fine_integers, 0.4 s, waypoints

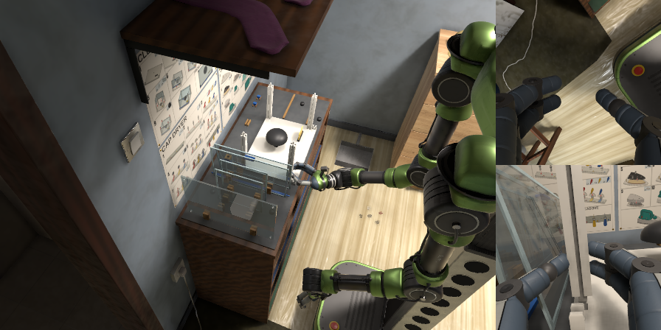R 511 -194 887, 98 5 18, 5 -100 -1, 16, tips 0 -16 144, 12 16 147, -12 17 146. L 301 220 655, 19 12 -97, -69 -69 -22, 36, tips 0 27 146, 12 -26 146, -12 -26 146. Base. Camera 319 803 2105, 24 -60 -76, -93 -36 0
51132,-19372,88719,-19841,-365,-23786,1589,0,-1648,14418,1152,1635,14653,-1151,1668,14644,30051,21953,65495,-27276,11315,-1960,3602,0,2740,14564,1151,-2571,14622,-1151,-2574,14646,0,0,0

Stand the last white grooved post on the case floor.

51164,-19305,88394,-19709,-422,-23774,139,0,452,13518,1151,-365,13758,-1151,-335,13833,30061,21963,65491,-27275,11316,-1958,3620,0,2748,14559,1152,-2582,14616,-1152,-2586,14641,7,-17,0
